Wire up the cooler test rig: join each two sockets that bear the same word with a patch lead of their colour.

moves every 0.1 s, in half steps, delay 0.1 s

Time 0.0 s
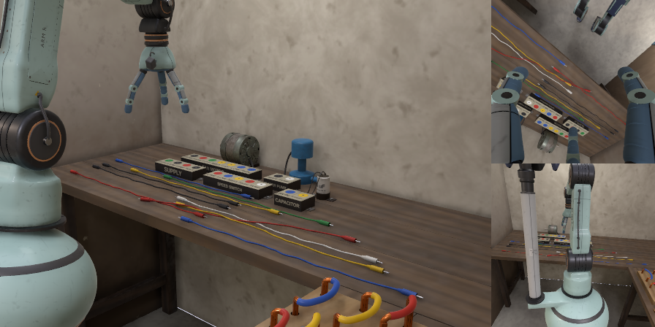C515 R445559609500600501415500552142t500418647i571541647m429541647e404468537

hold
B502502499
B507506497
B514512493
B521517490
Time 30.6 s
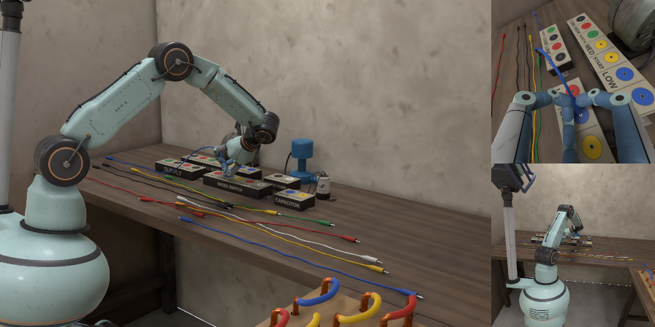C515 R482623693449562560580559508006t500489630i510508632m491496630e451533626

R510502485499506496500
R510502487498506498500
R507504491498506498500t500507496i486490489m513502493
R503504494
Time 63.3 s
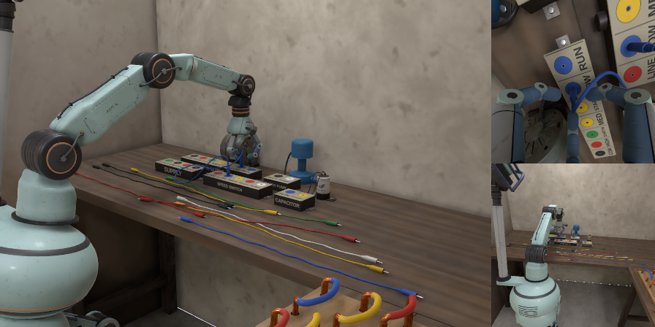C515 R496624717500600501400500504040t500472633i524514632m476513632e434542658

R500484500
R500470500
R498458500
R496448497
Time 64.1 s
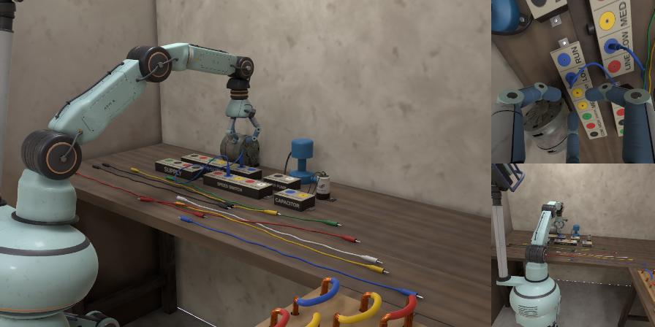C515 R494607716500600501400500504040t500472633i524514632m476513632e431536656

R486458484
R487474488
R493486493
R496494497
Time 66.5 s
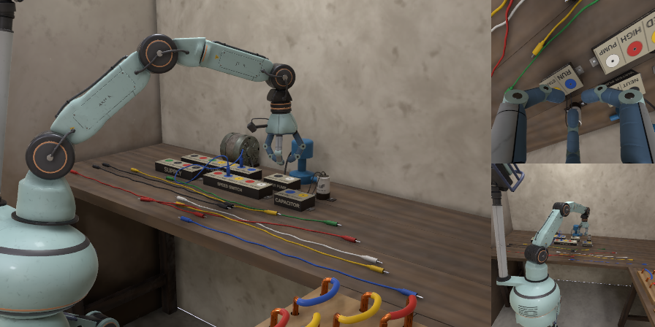C515 R528610647505600497532501595028t500478633i519511633m481511633e443529627

R543514425503572494500
R543514423501572494500
R545516419503572494500
R548516414503572494500
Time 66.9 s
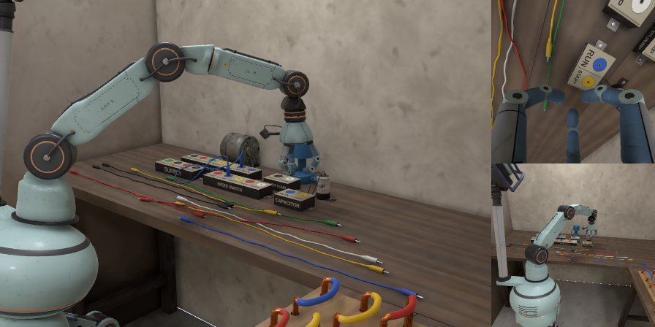C515 R538613630507600496577497564028t500478633i519511633m481511633e449534621

R548516414503568494500
R548518416503564494500
R545522423503554494500
R537526434501542496500
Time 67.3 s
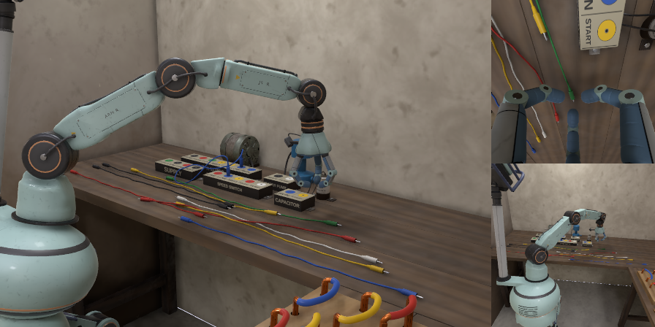C515 R549616612508600495598493517028t500478633i519511633m481511633e457544612

R529528451500526498500
R519528468500510498500
R508518485
hold
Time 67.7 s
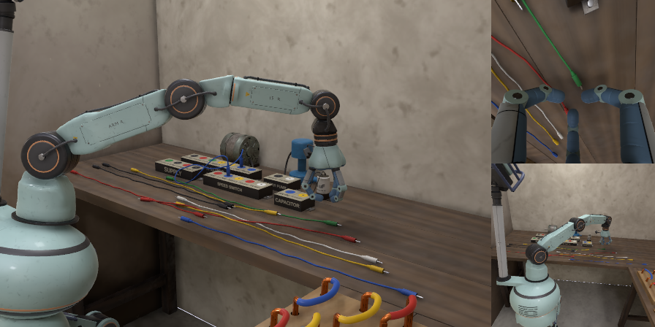C515 R555622601508600494600492496028t500478633i519511633m481511633e463555605

hold
hold
hold
R499528508
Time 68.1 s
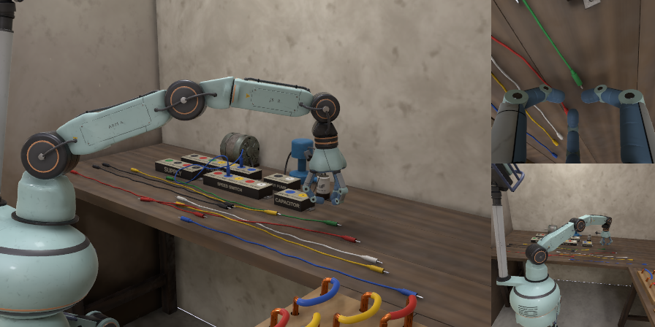C515 R555623600509599494600491496028t500478633i519511633m481511633e463555605

R498554516500502500500
R496564516
R496562514
R499548508
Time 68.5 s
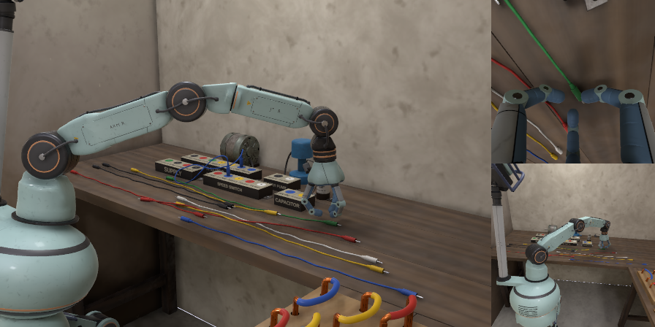C515 R555634603508599494599491495028t500478633i519511633m481511633e463557607

R500532502
R500516500
hold
hold
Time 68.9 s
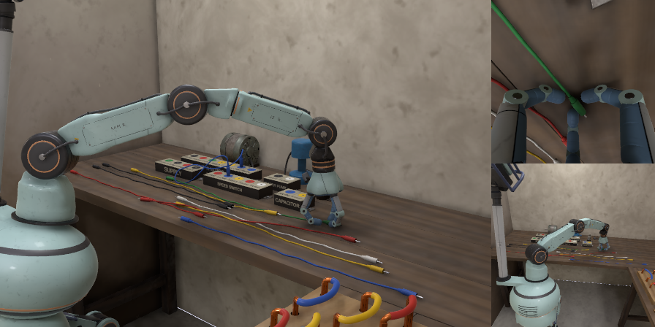C515 R554640603509599494599491495028t500478632i519511633m481511633e464559608

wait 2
Rt500504501i496498500m505497500
hold
Rt500504501i496498500m505497500
Rt500503501i496497500m505497500
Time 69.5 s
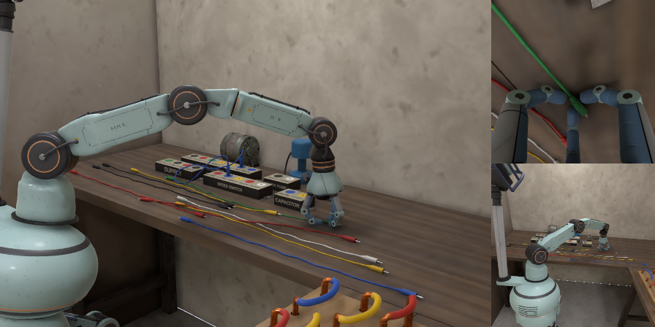C515 R554640604508599494600491495021t500482632i517510633m484509633e464559608

Rt500503501i496497500m505497500
Rt500503501i499500500m503499500
Rt500504500m500500499
Rt500501499i496498498m504498497
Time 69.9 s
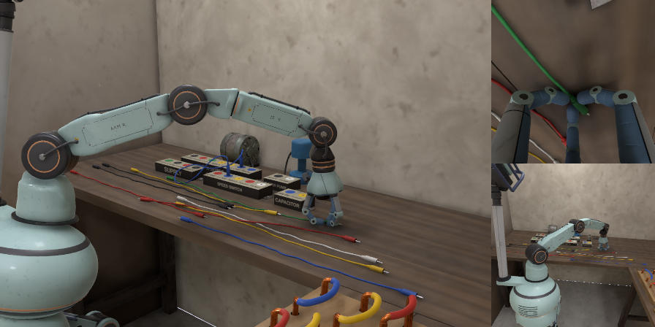C515 R554640604509599494599491495014t500485632i514507633m488507634e464559608

Rt500503497i491495495m509495494
Rt500506495i486492491m514493491
Rt500507495i486493490m514493490
Rt500507496i486493491m513495491
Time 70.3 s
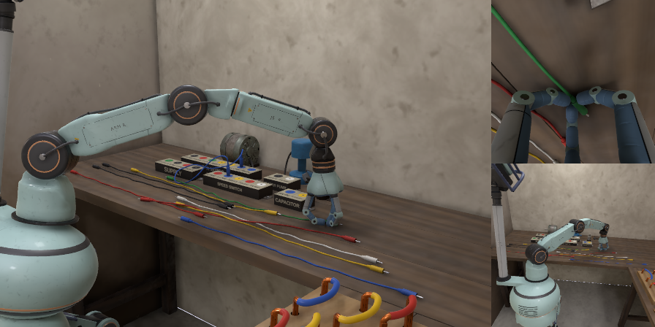C515 R555640604509599494599491495009t500488631i513507632m490503632e464559608

Rm512497492
hold
hold
Ri486492491
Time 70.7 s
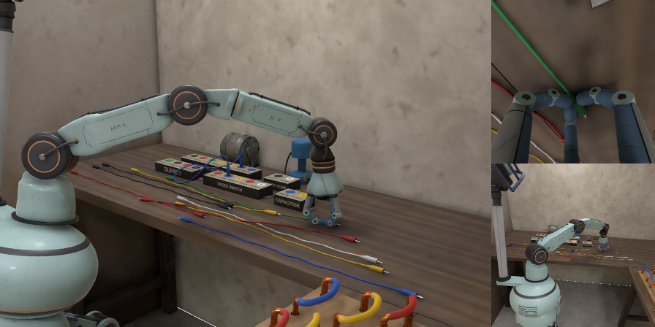C515 R555640603509599494599491495006t500490630i512507632m491500631e464559608

R500498500t500506497m512498492
R500494500
R500488500
R500482500
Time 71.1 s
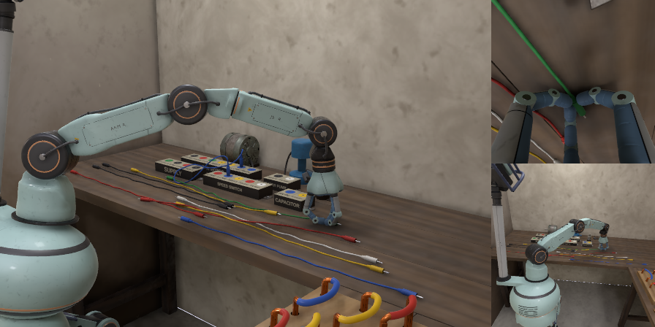C515 R555639603509599494599491495006t500490630i512507632m491500631e464558608

R500480500
R500478500
R500478500
R500482500
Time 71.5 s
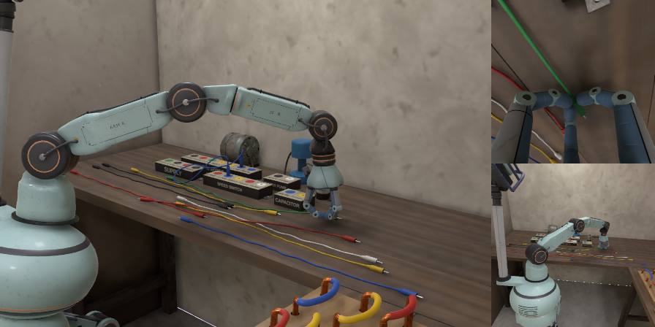C515 R555635603509599494599491495006t500490630i512507632m491500631e464557608

R500488500
hold
hold
hold
R500480500
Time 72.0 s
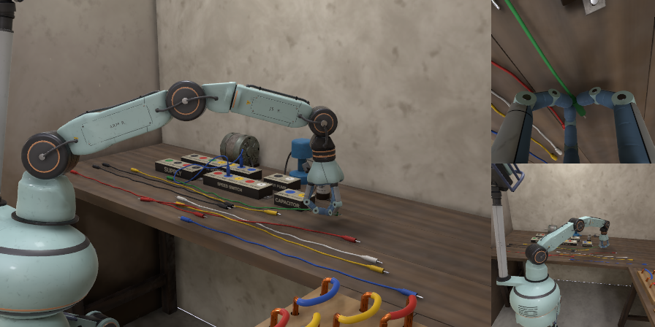C515 R555632603509599494599491495006t500490630i512507632m491500631e463556607

R498458498
R495438493
R492426487
R485422476
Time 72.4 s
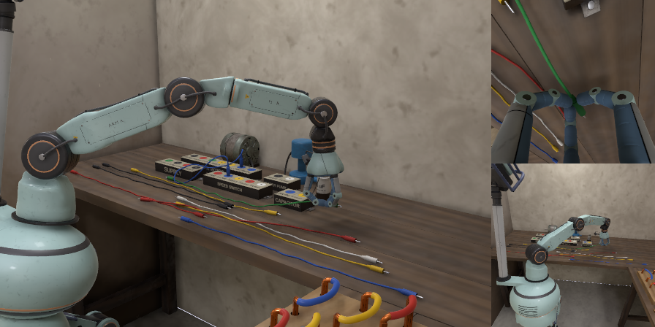C515 R554624603509599494599491495006t500490630i512507632m491500631e462553607

R480424467
R475426460
R472430456
R470432452
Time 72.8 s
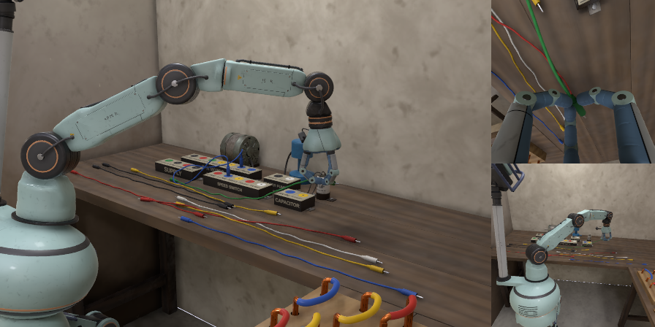C515 R550608596509599494599491495006t500490630i512507632m491500631e458544604

R471432450
R470434452
R470434452
R470436452
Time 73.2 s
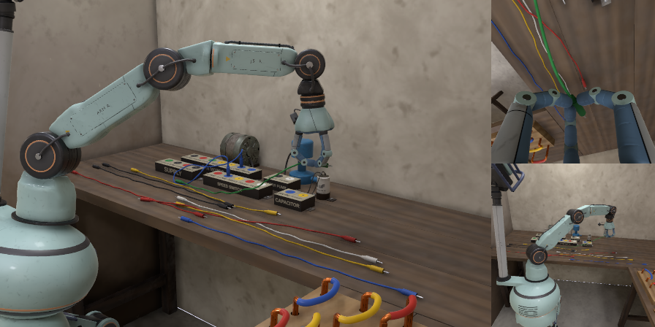C515 R544593585509599494599491495006t500490630i512507632m491500631e452535600

R472438454
R477444461
R480454467
R489474480
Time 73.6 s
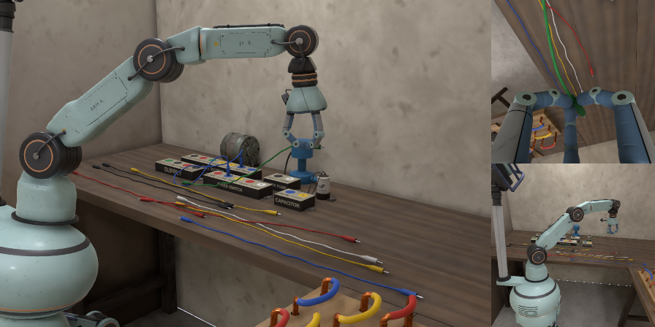C515 R538579575509599494599491495006t500490630i512507632m491500631e448530596

hold
hold
hold
hold
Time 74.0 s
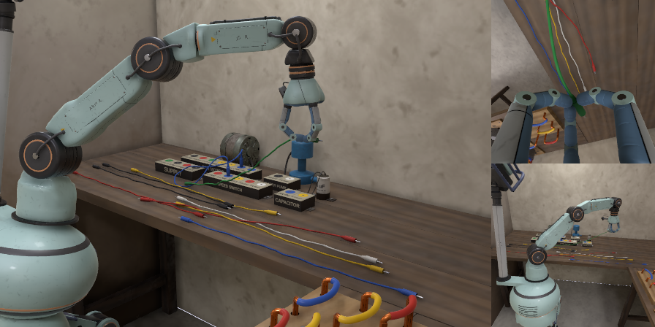C515 R537576573509599494599491495006t500490630i512507632m491500631e447529594

hold
hold
hold
hold
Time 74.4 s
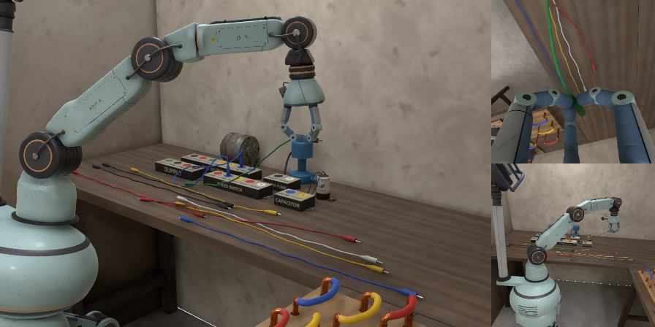C515 R537576573509599494599491495006t500490630i512507632m491500631e448529594

R504500503
R522496513499500496500
R545494526495502489500
R560494533489502478500
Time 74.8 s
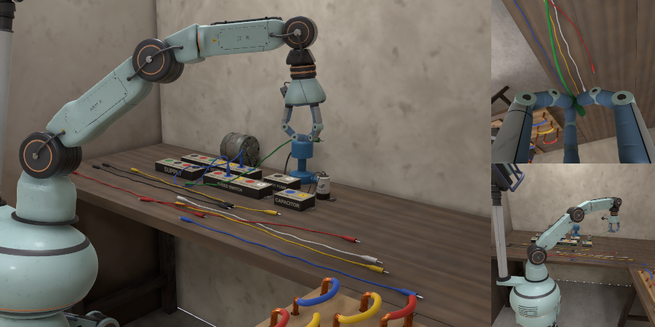C515 R539576574510599494599490495006t500490630i512508632m491500631e449531595

R564492531482502469500
R563490523481500463500
R563492513483498461500
R569494499485498460500
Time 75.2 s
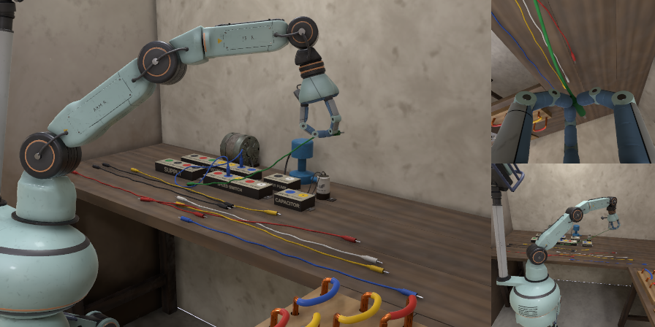C515 R553574580529594483595470496006t500490630i512508632m491500631e449531600

R568494489489498464500
R561494484493498475500
R549496484496498487500
R530498488
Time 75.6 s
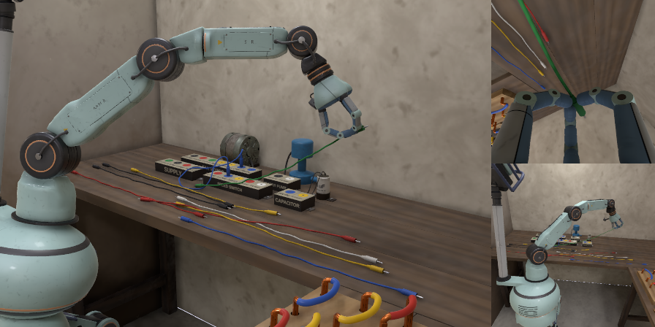C515 R567573579551583476585448501006t500490630i512508632m491500631e449531602

hold
R500498500500500498500
hold
hold
